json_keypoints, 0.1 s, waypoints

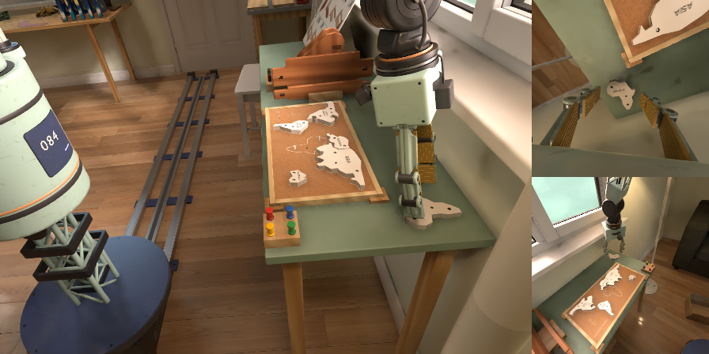R 925 -207 65, 22 -14 -97, 55 84 0, 98. Camera 660 -680 504, -4 78 -62, 99 -3 -10
{"arm": {"points": [898.8, -189.4, 180.7, 892.1, -256.1, 64.9, 957.1, -157.0, 64.7]}}

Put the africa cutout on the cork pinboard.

{"arm": {"points": [905.3, -192.6, 154.0, 897.0, -258.8, 38.1, 963.7, -160.9, 37.9]}}
